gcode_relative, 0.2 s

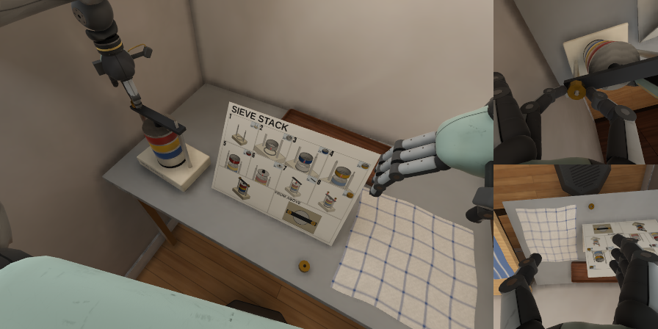R 354 -196 394, 1 0 -100, 24 97 0, 112, tips 0 -65 145, 23 64 147, 0 64 147, -23 64 147. L 601 477 259, 0 0 -100, -65 -76 0, 28, tips 0 24 145, 23 -102 129, 0 -21 146, -23 -100 132. Base. Camera 127 19 690, 59 14 -80, 24 -97 0

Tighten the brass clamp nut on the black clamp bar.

T1 G91 G1 X0.0 Y0.0 Z0.0 A0.0 B0.0 C0.0 S112.3
T2 G91 G1 X0.3 Y0.3 Z-0.2 A0.0 B0.0 C0.3 S11.8
T2 M100 (thumb) 0.0 -1.8 -1.3
T2 M100 (middle) 0.0 4.3 -2.0
T2 M100 (ring) 0.0 1.7 1.1
